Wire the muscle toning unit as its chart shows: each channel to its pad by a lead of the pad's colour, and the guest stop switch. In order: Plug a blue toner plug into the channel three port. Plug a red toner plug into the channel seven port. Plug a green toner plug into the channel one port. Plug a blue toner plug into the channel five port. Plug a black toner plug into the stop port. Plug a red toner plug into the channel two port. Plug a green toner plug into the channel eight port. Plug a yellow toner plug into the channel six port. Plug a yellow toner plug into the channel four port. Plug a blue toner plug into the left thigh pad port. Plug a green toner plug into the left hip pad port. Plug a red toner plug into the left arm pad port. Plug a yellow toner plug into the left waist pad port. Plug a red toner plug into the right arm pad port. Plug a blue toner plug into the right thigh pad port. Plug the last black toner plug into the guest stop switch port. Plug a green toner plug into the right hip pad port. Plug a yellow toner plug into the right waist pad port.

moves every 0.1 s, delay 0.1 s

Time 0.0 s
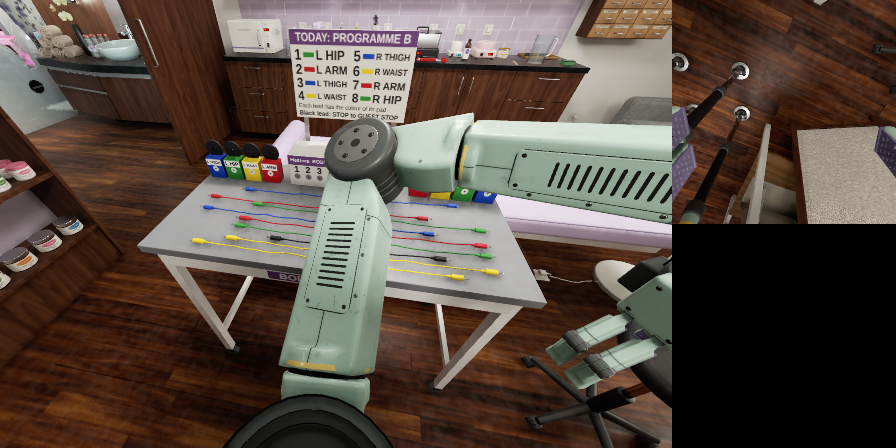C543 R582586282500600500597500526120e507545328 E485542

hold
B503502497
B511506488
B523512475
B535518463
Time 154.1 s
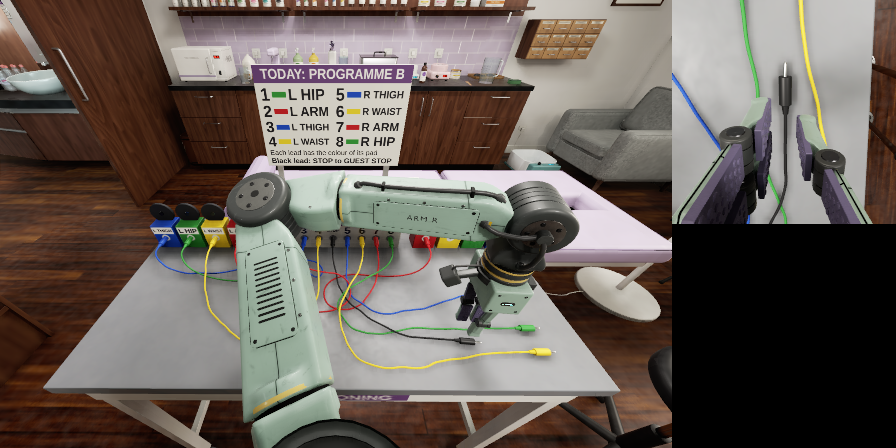C539 R560610313504600501489501401018e470560330 E500539

hold
R500502500
R500510500500499501500
R500520500500498501500
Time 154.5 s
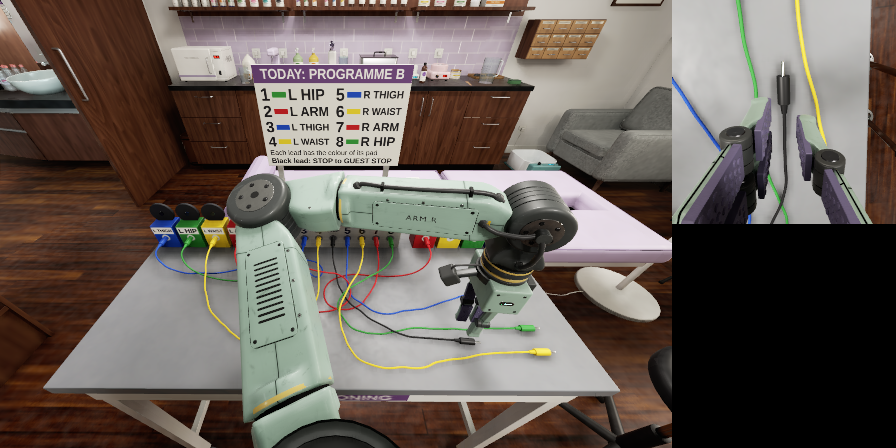C539 R560611313504600500488500401018e470561330 E500539

R501527500
R501528500499498500500e500510502
R500523500
R499516500
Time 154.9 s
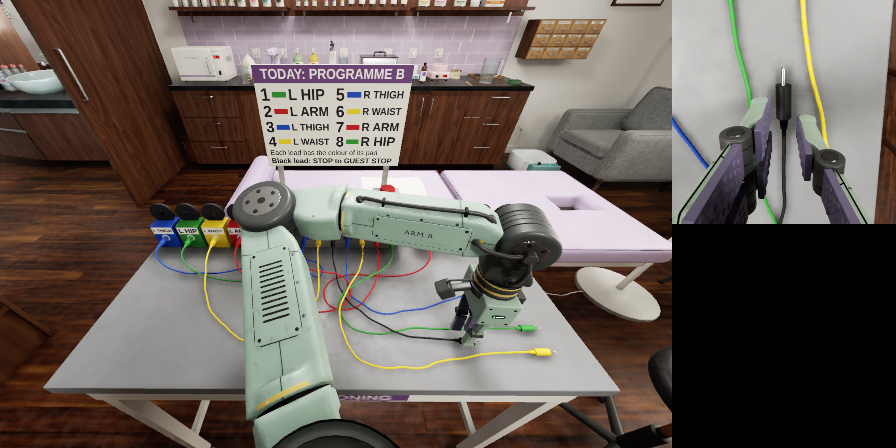C539 R560621313503600499491499400018e470565331 E500539

R500509500
R500503500
hold
R500499500500500500482
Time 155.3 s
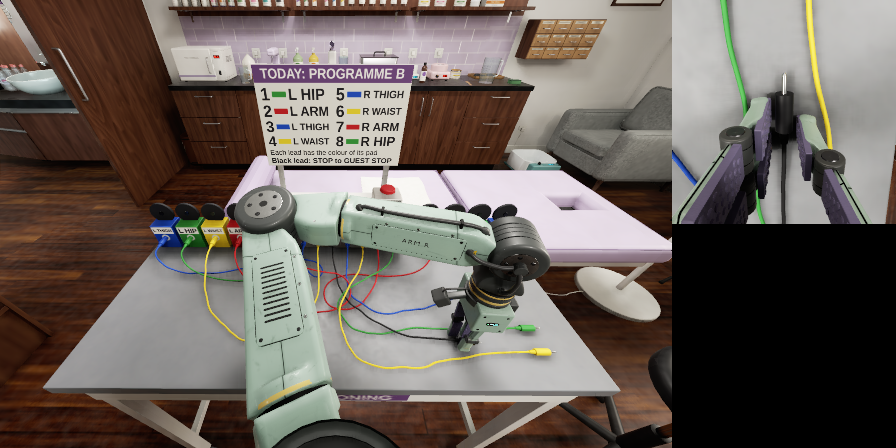C539 R560625313503600499491499400018e470567331 E500539

hold
hold
hold
hold
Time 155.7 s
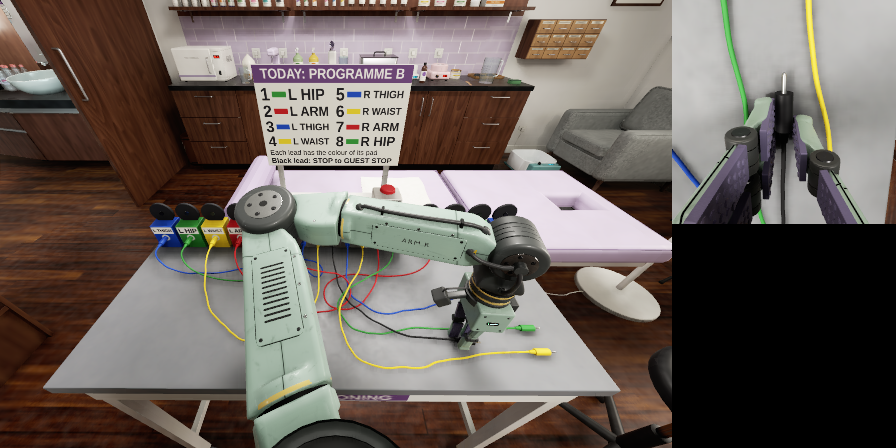C539 R560624313503600499491499400013e470567331 E500539

hold
hold
hold
R500489500500497500500
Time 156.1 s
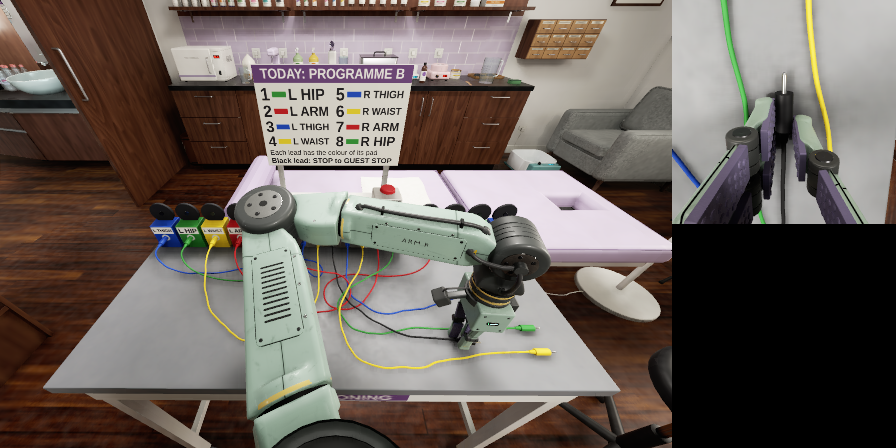C539 R560624313503600499491499400012e470567331 E500539

R499476501500491500500
R495464506501479500500
R490458512500468500500e488469487
R482457523500462501500e479468483
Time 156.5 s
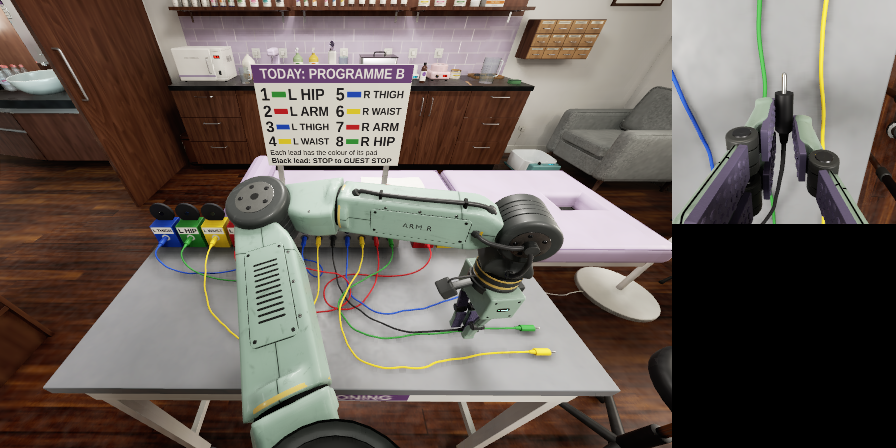C539 R558611315503600500519500402012e467558328 E500539

R475460532500460501500e474473480
R469467540499460500500e470480478
R465473544500461500500e471483478
R464480547500461501500e476486480
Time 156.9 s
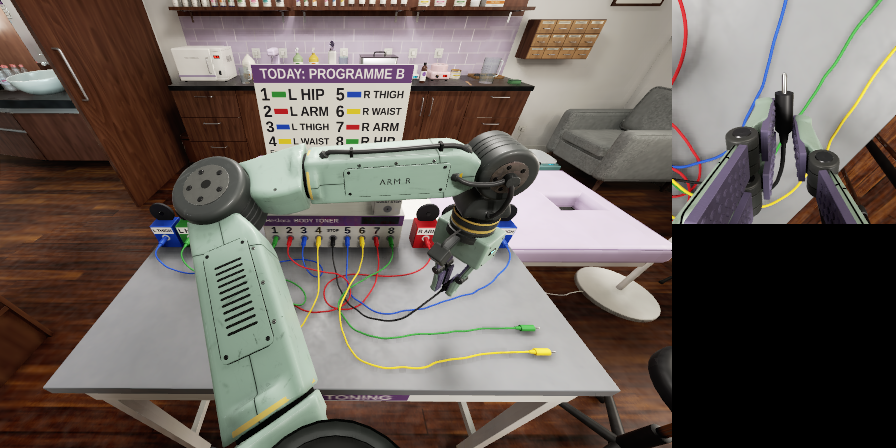C539 R546596331503600501570499428012e455549319 E500539

R466484549500461501500e483487483
R468488553500461501500e490494490
R473490554501462501500e497504500
R481496550501468501500
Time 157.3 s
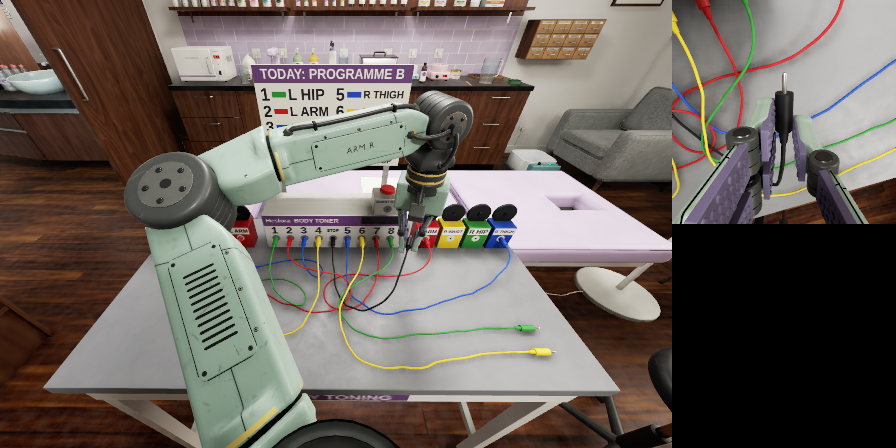C539 R532590352501600501597499477012e450547315 E500539

R489501545501476501500
R495503535501487501500
R499504524501496500500
R501503513
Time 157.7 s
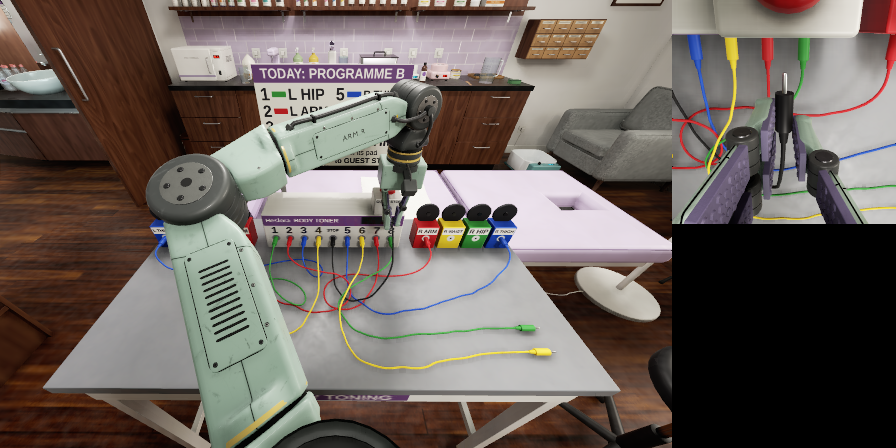C539 R529591367500600501600500500012e454548319 E500539

hold
hold
hold
R500500502
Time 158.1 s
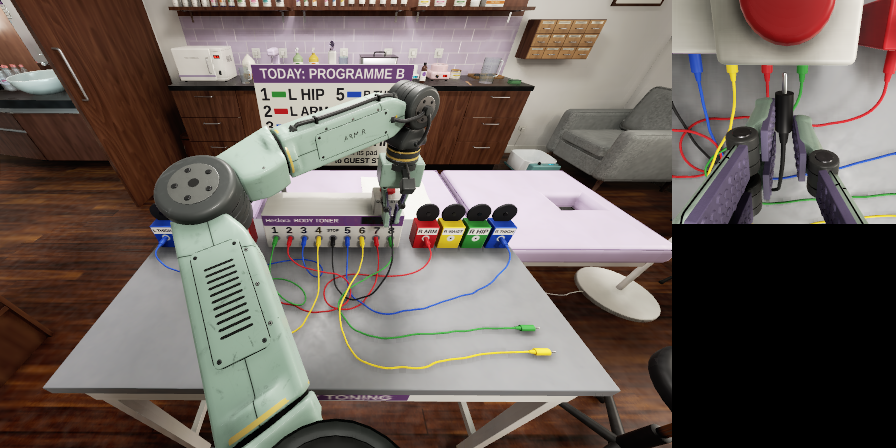C539 R529591369500600502600500500012e455549319 E500539

R501500506
R501500509
R501500511
R500500513e507498503
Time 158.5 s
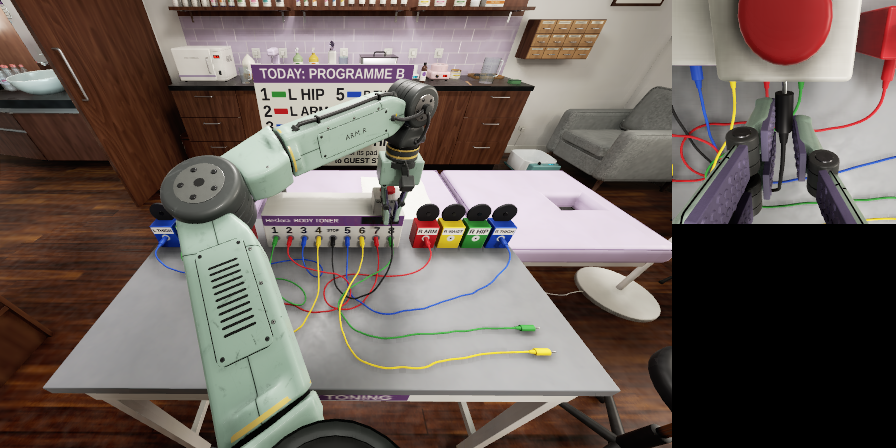C539 R529591372500600502600500500012e456549320 E500539

R500500515
R500500512
hold
hold
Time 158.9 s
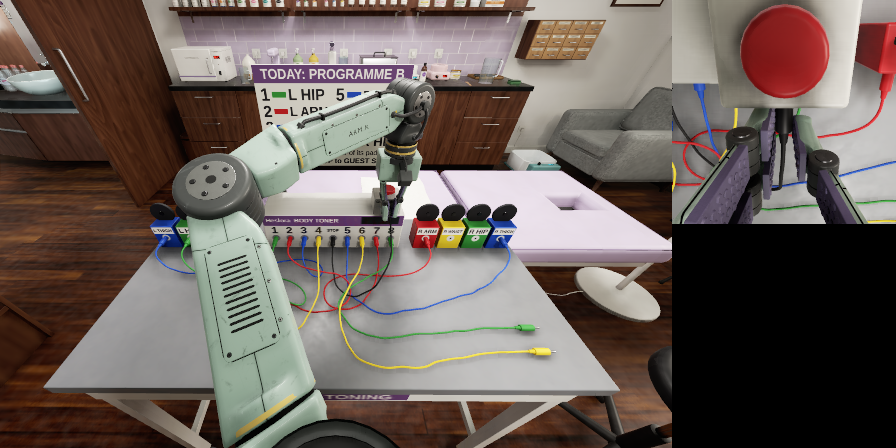C539 R529591375500600500600500500012e459549322 E500539

R500500502
R500500498
R500500498
hold
hold
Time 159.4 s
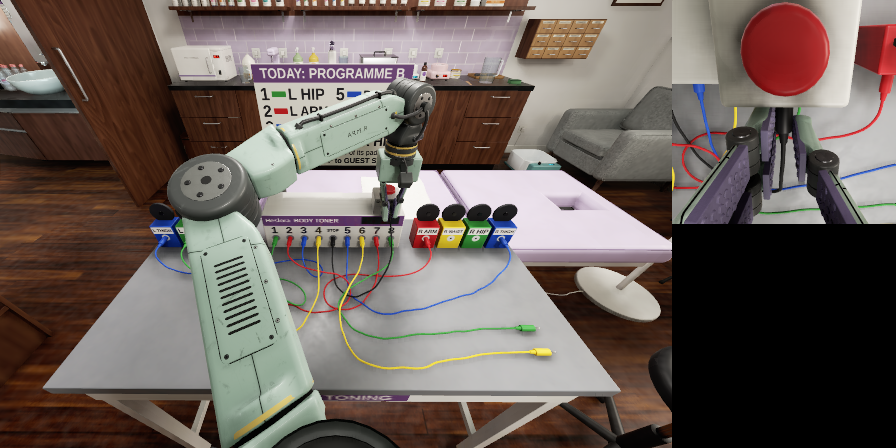C539 R529591374500600502600500500012e457549321 E500539

R500500498500500500514
R500500498500500500506
hold
hold
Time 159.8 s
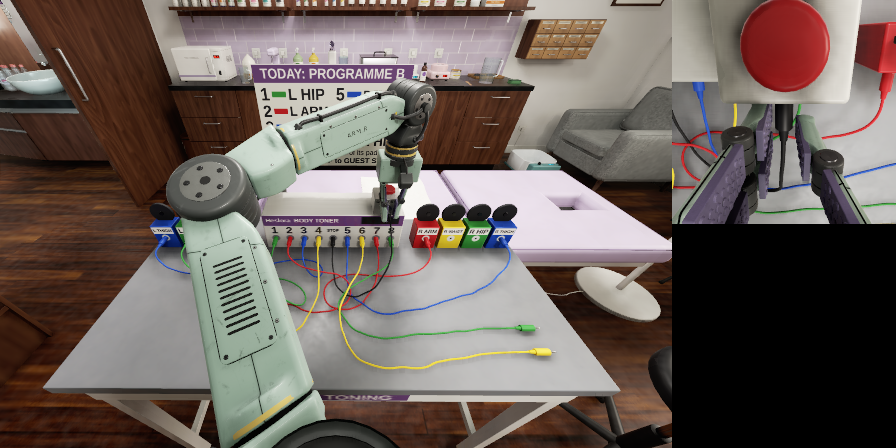C539 R529591374500600502600500500018e457549321 E500539

R501495497
R502486492
R510482482500501500500
R523487471500503500500e507488498
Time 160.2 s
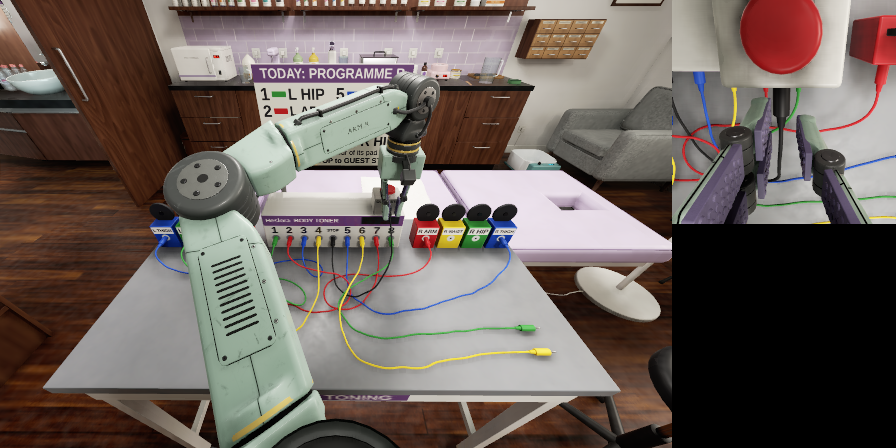C539 R530587371500600502600500500018e457548320 E500539

R537497462500511500500e513492503
R547508458500524500500e519501510
R551517459500533500500e525509516
R553522460499536500500e530513518
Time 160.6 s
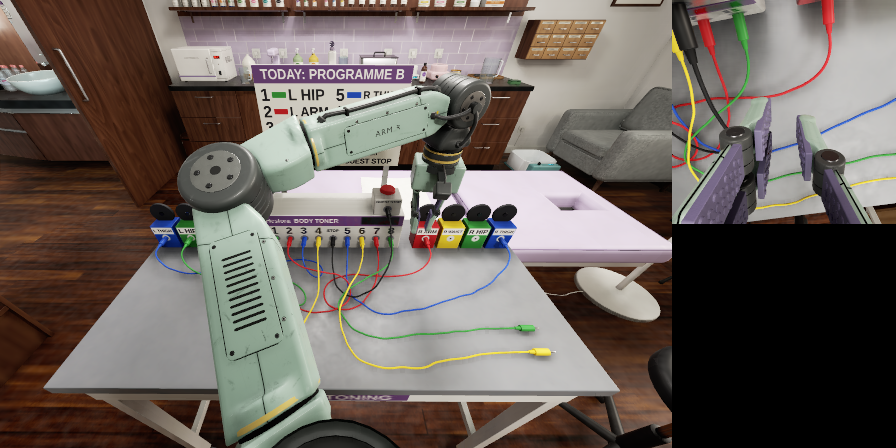C539 R546588356500600503597500476018e462545321 E500539

R552524460499537500500e534515518
R552525460500538499500e538516517
R553525460500538499500e541516516
R553525461500537499500e546516514
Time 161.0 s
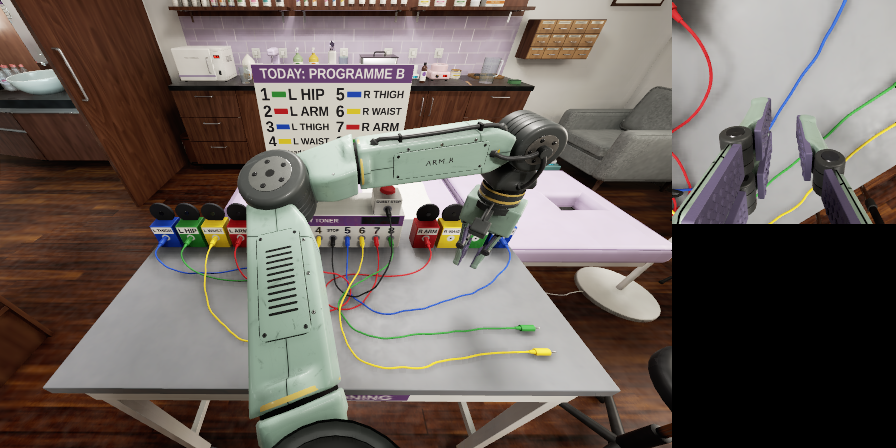C539 R571599337502600502565500424018e481552331 E500539

R549523463500536499500e545517511
R544521466500537499500e543515507
R537517472500535499500
R527512480500529499500
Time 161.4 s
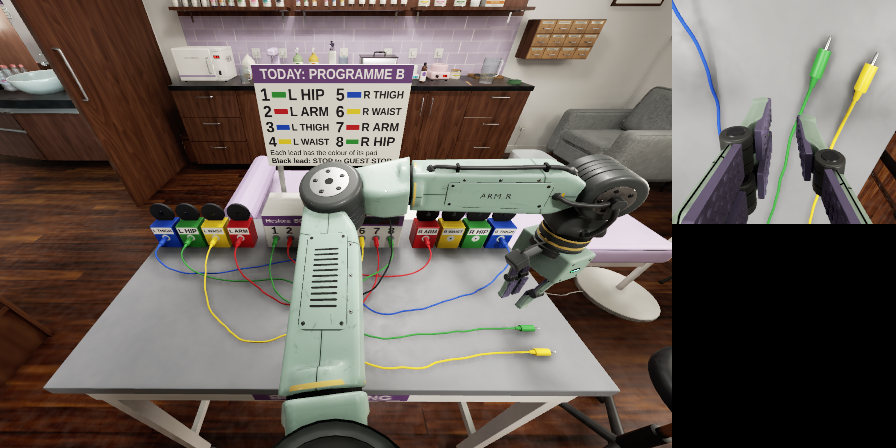C539 R588607324503600501524500403018e496557334 E500539

R517508487500520499500
hold
R501500499
R500499500500500500500
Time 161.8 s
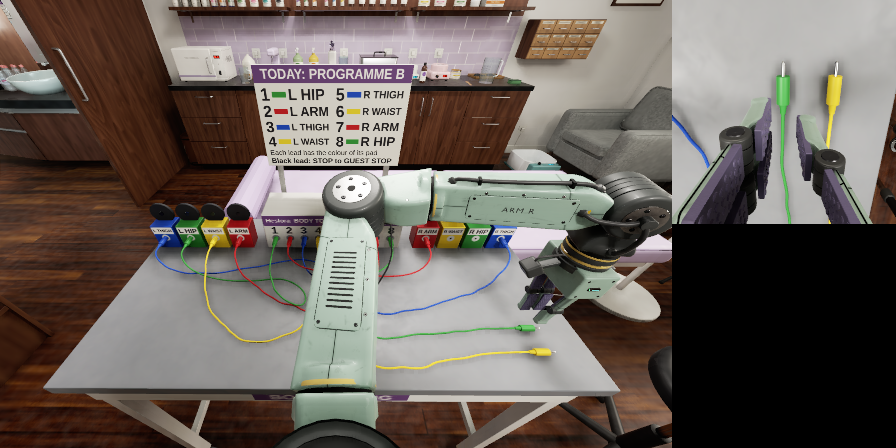C539 R594610319503600500500500400018e504561334 E500539

R500500500
hold
R500505501
R500515501
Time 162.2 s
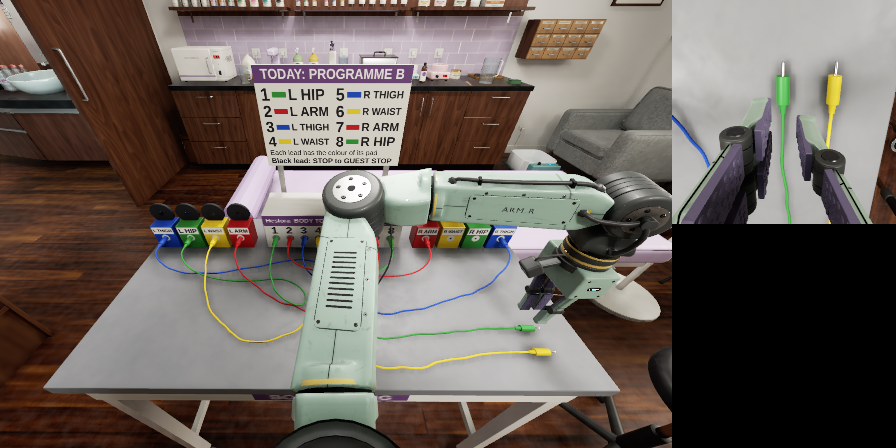C539 R595611320503600500500500400018e504561334 E500539

R500524501e496511503
R500528501499501499500e497513503
R500526501e499510502
R500520500500500500500e499510502
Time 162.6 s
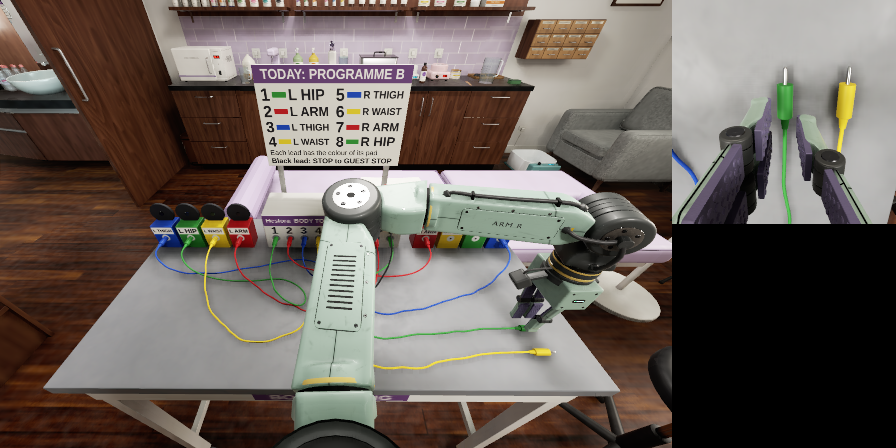C539 R595620320504600499499499400018e504565335 E500539

R500512500e500506501
hold
hold
hold
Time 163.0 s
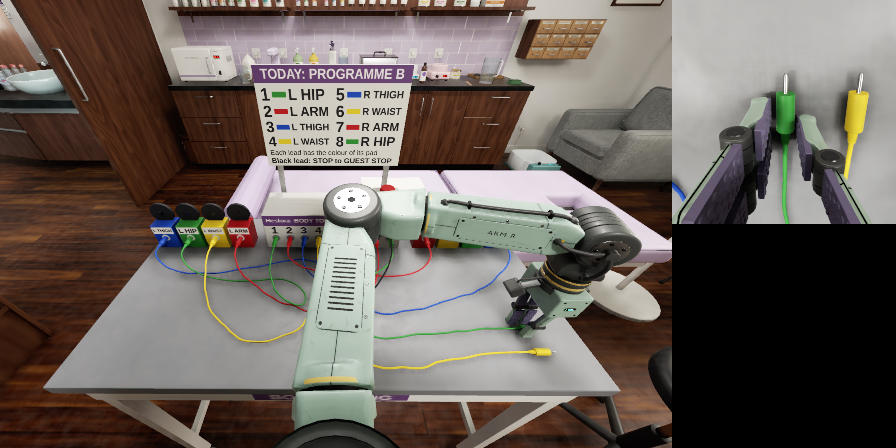C539 R595625320504600500500500400018e503568336 E500539

R500500500500500500482
hold
hold
hold
hold
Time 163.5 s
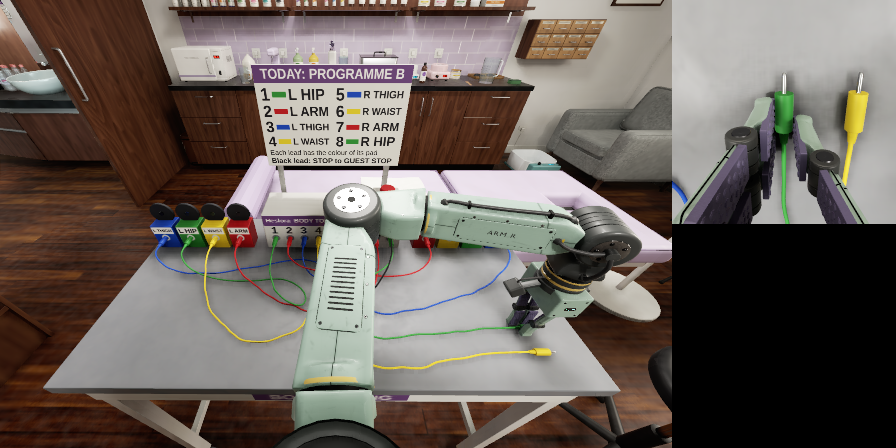C539 R595625320504600500500500400013e503568336 E500539

hold
hold
hold
R500490500500496500500
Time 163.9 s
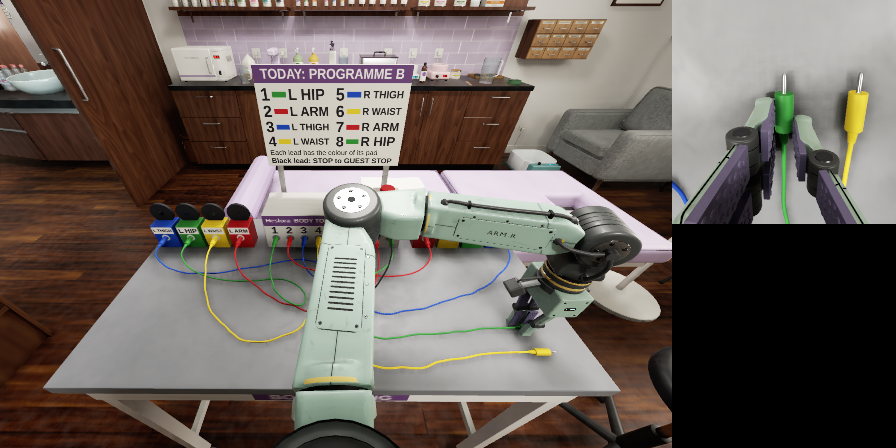C539 R595625320504600500500500400012e503568336 E500539

R500479501500490500500
R500472506500479500500
R500472513500469500500e498480496
R500475523500464500500e498479495
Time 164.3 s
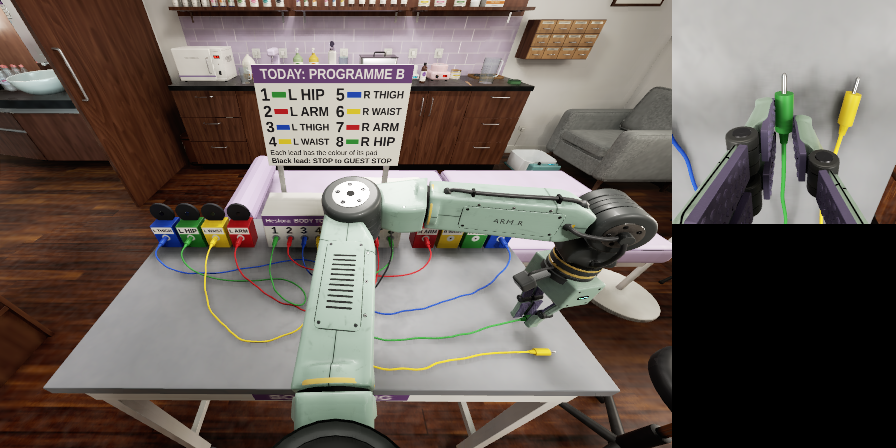C539 R595616322504600501521500402012e503564335 E500539

R500479533500464500500e499484496
R500486541500463500500e500489497
R499494544500463500500e501493498
R499500544500464501500e504495498
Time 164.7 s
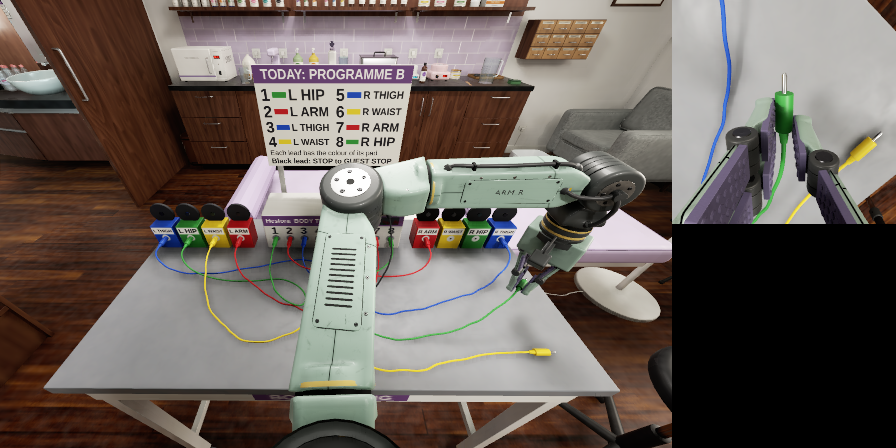C539 R594608338502600502573499432012e503557333 E500539

R500503545500464500500
R500505544501463500500
R500508542501465500500
R500512539501469500500e511504500
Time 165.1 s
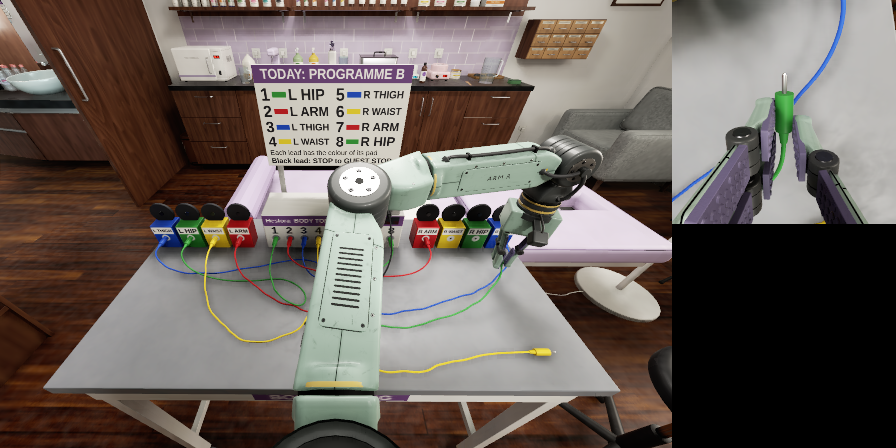C539 R594610354501600502596500472012e505557333 E500539

R500515535501476500500e510505500
R500513525501488500500
R500512517501496500500
R501507509
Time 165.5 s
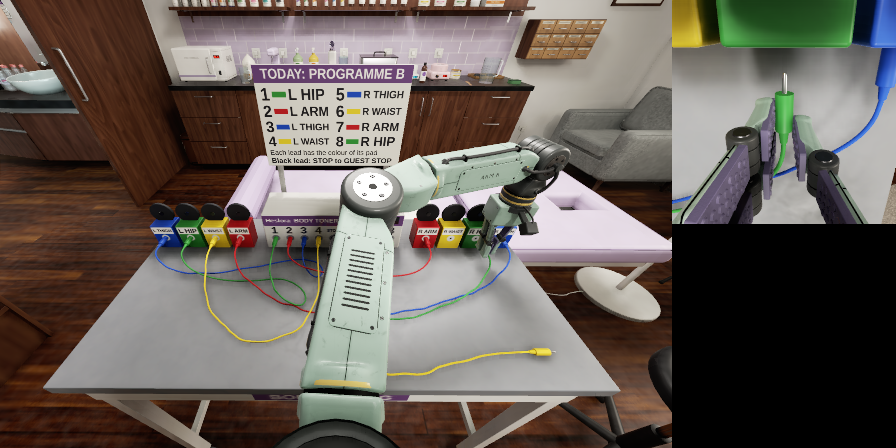C539 R594616368500600502600500500012e510560333 E500539

hold
R500500500
hold
hold
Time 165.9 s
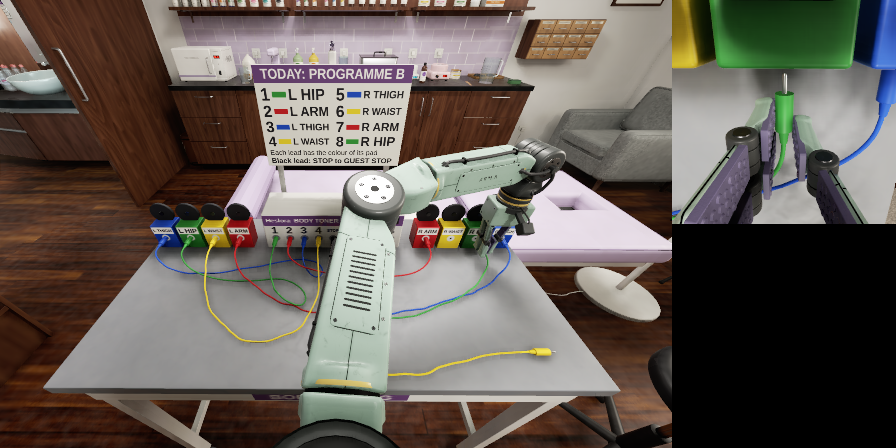C539 R594616369500600503600500500012e510561334 E500539

R500500503
R500500506
R500500508
R500500510
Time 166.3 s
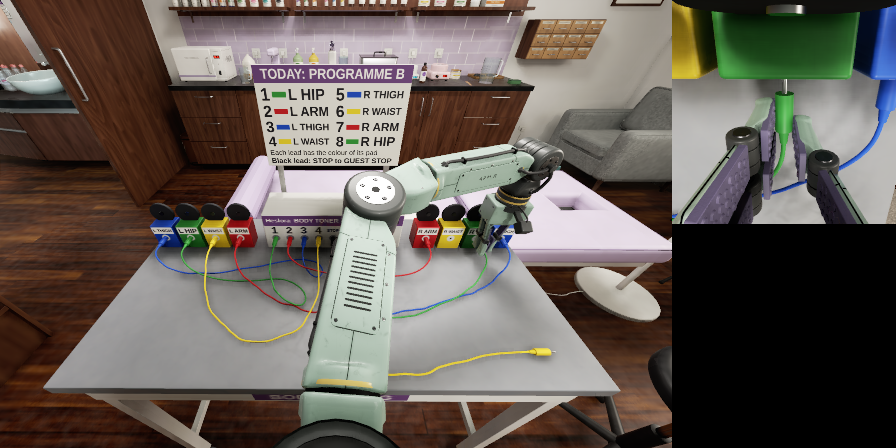C539 R594616370500600503600500500012e511561334 E500539

R500500514
R500500516
R500500512
hold
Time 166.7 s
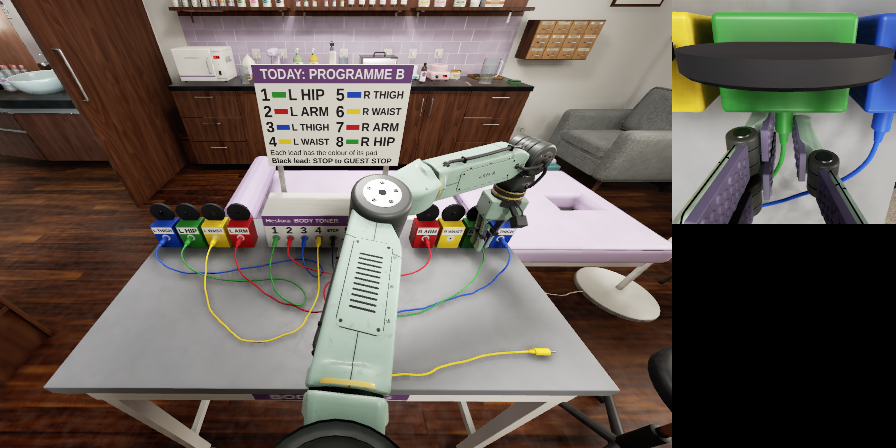C539 R594616375499600501600501500012e514562334 E500539

hold
R500501502
R500501498
hold
R499500498
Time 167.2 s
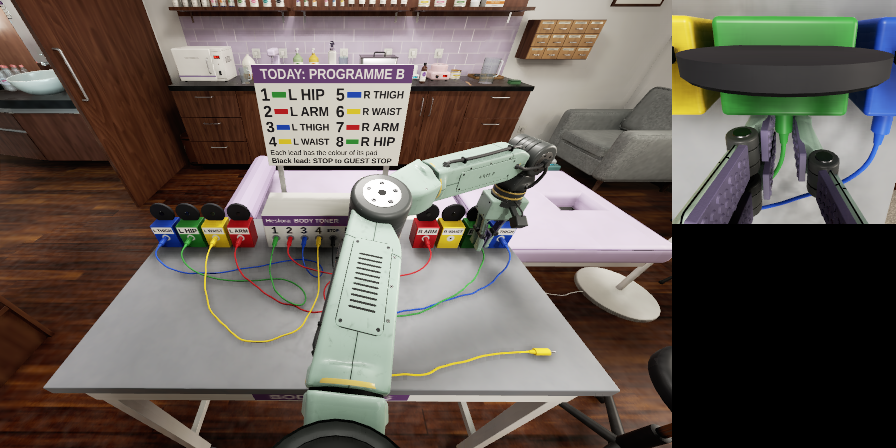C539 R594616374500600503600500500012e513562334 E500539

hold
hold
R500500499499500500514
R500500498499500500506
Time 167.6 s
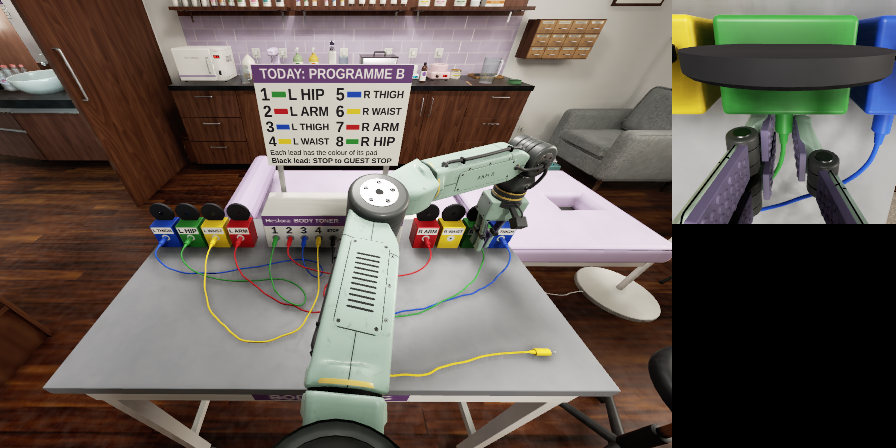C539 R594616374500600503600500500012e512562334 E500539

hold
hold
R500498499
R500491495e499491498
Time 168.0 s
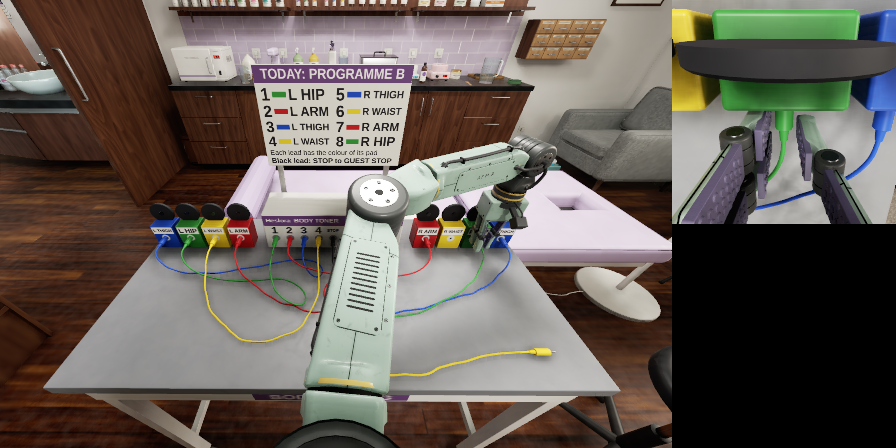C539 R594616374500600503600500500018e512562334 E500539

R500482487500502500500
R500479473500511500500
R500481458500522500500
R500487447500532500500e483491500
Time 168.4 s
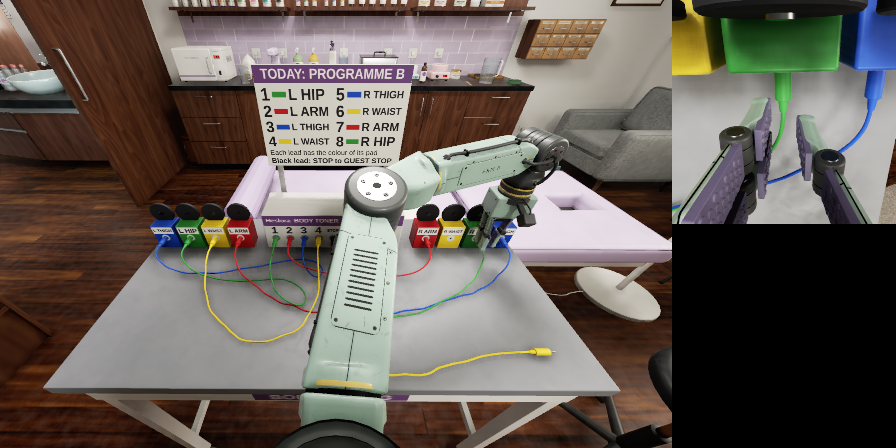C539 R594610368500600503600500494018e510558333 E500539

R500493441500538500500e485493500
R501499439500539500500e489497500
R501503437499540500500e493501501
R500505436499541500500e498505502
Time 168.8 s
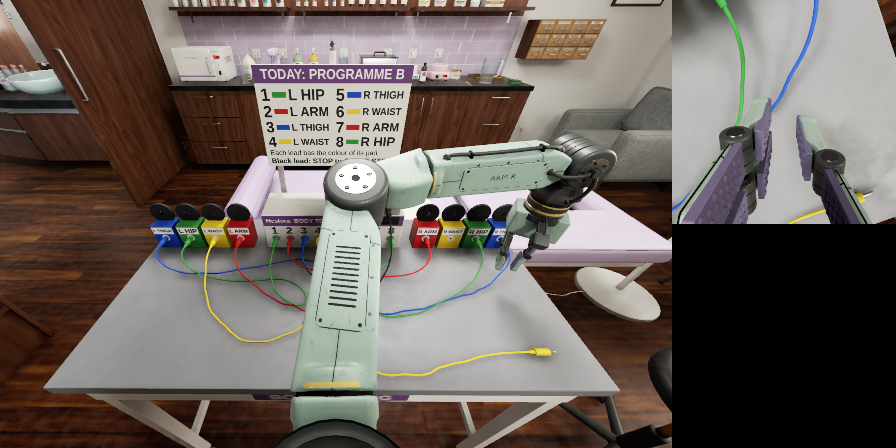C539 R594607341502600503581500441018e503555333 E500539

R500505437499541500500e502506502
R500505445499539500500e506506501
R500505451499539500500
R500504463499535500500
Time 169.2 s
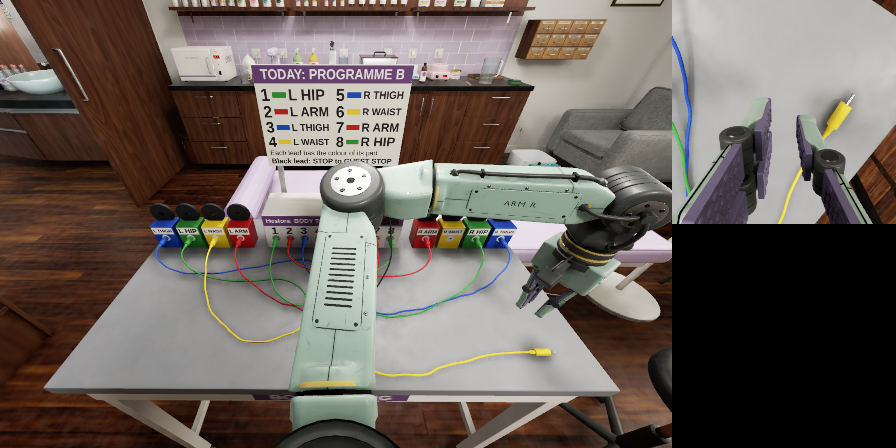C539 R594609317504600502534500406018e504558334 E500539

R501502474499529500500
R500501485499517501500
R500501495500506500500
R500500500500501500500
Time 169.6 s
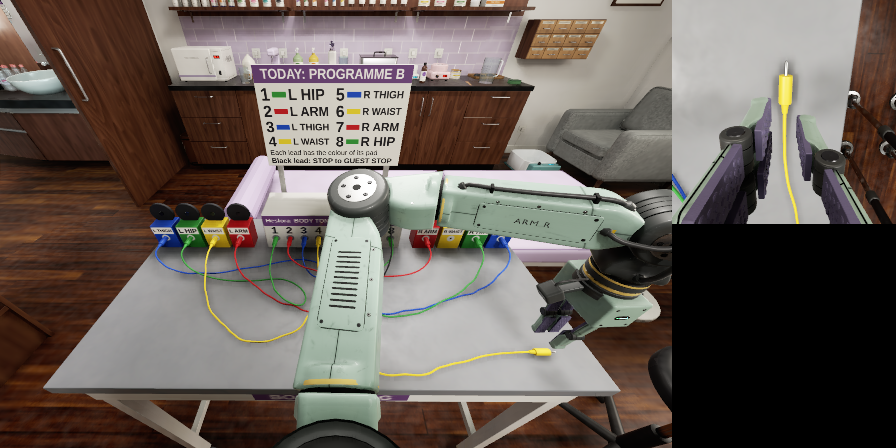C539 R594610307503600500501500400018e507560334 E500539

R500500500
R501502500
R501510500
R501519501e499507502
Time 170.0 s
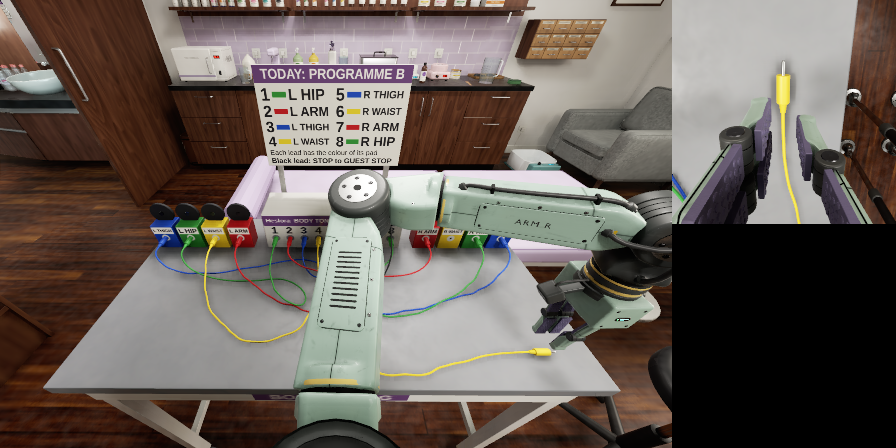C539 R594610307504600500500500400018e507561334 E500539

R500526501499501500500e500510502
R500528501e498512503
R500523500
R500516500
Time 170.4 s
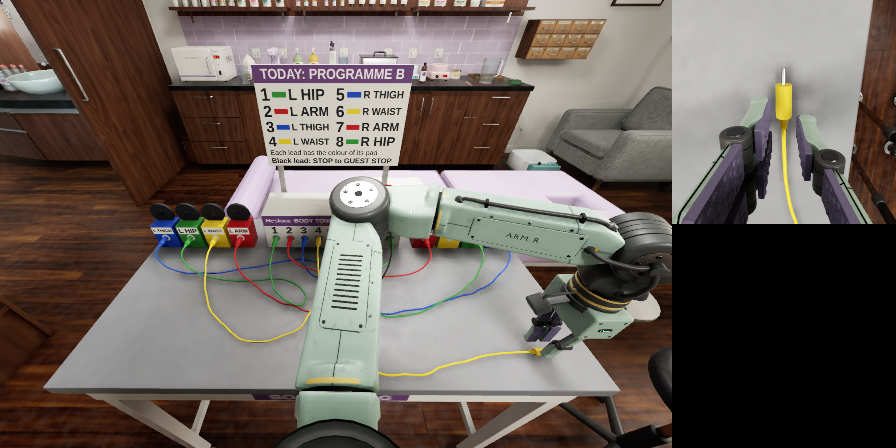C539 R595621307503600499499499400018e507566335 E500539

R500509500
hold
hold
R500500500500500500482
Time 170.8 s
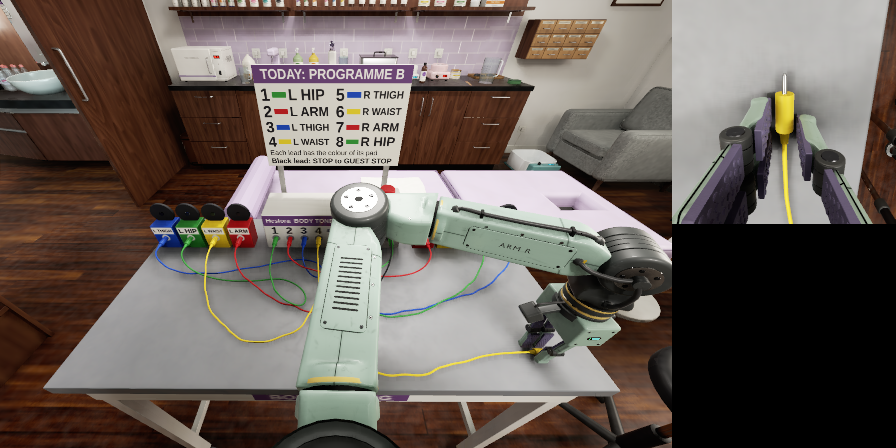C539 R595625308503600499499499400018e507567335 E500539

hold
hold
hold
hold
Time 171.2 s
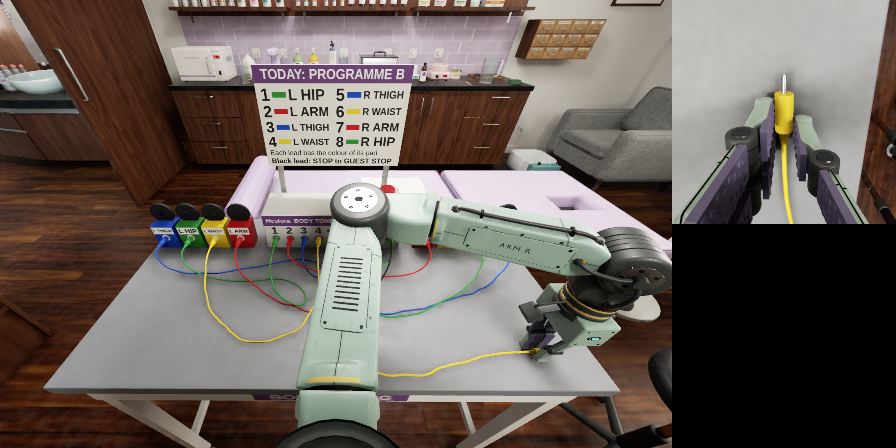C539 R595625308503600499499499400012e507567335 E500539

hold
hold
hold
R500489500500497500500
R499478503500491500500
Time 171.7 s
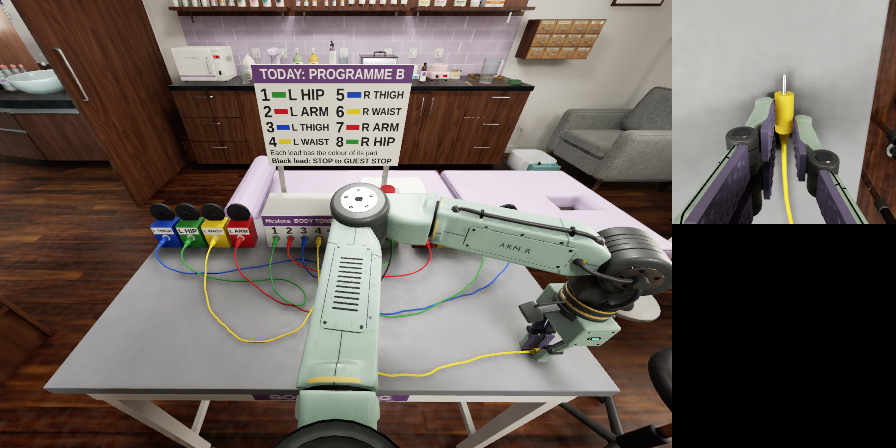C539 R595624307503600499500499400012e506567335 E500539

R496470511500480500500
R493469521500469501500e488477496
R488474536500463501500e482478496
R485482545500463500500e478485497
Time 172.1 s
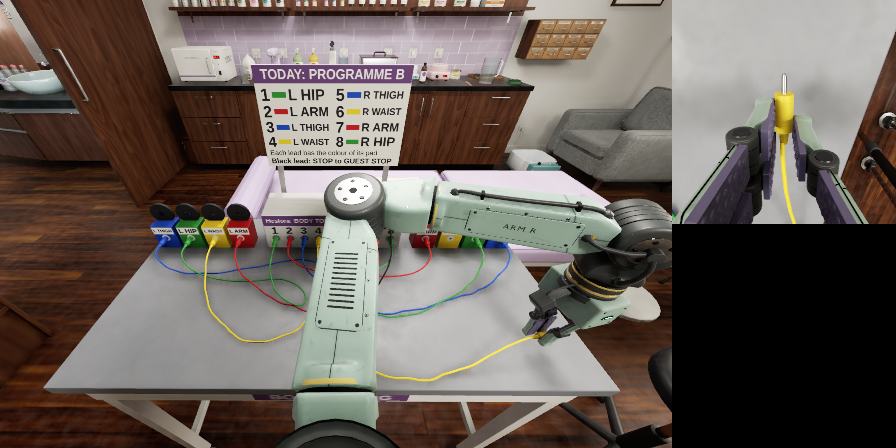C539 R593614312503600500527499404012e504561334 E500539

R483490552500463500500e477491498
R482496554500462500500e480494498
R482500554501463501500e483496498
R482503553501463501500e487498499
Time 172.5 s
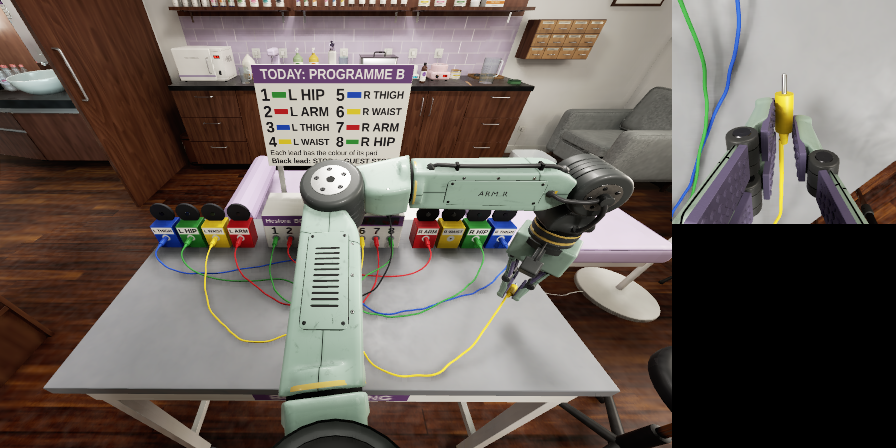C539 R585608335502600501578499437012e493556333 E500539

R484505553501463500500e491498499
R486508551501465500500e495501500
R488511547501470500500e499504501
R492514539500478500500e503506502
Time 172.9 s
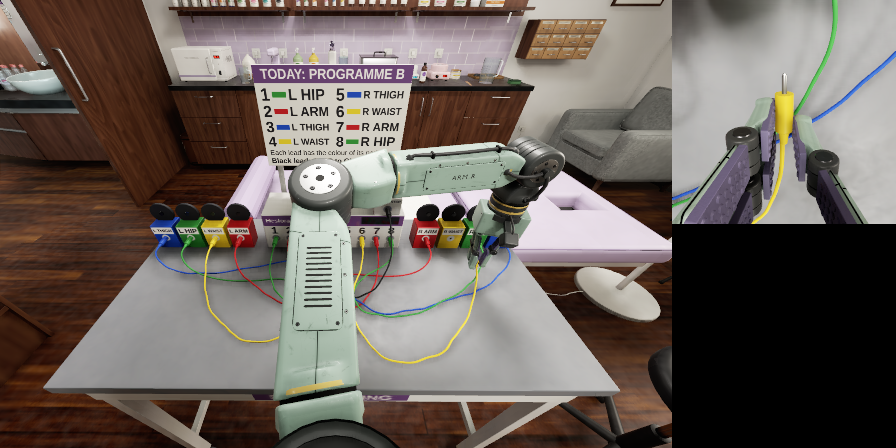C539 R578611358501600502599500485012e491556333 E500539

R496514529501488500500e505508503
R499512518e503507502
R500507509
R500503502500501500500
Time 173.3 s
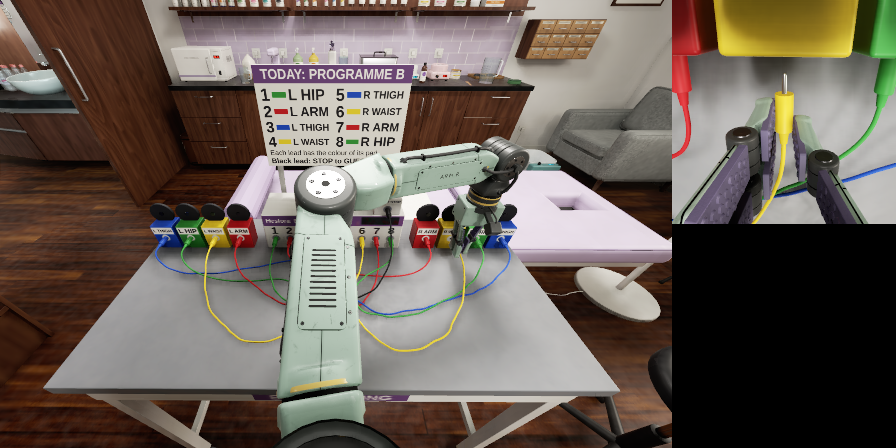C539 R577616368500600503600500501012e492559334 E500539

hold
hold
R500499503
R501498506
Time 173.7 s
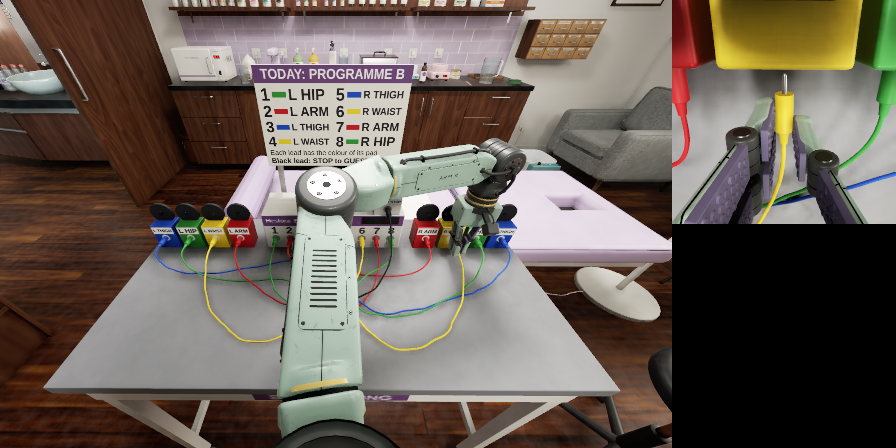C539 R577617369500600503600500500012e492559334 E500539

R501499508
R500500510
R500500514
R501500516
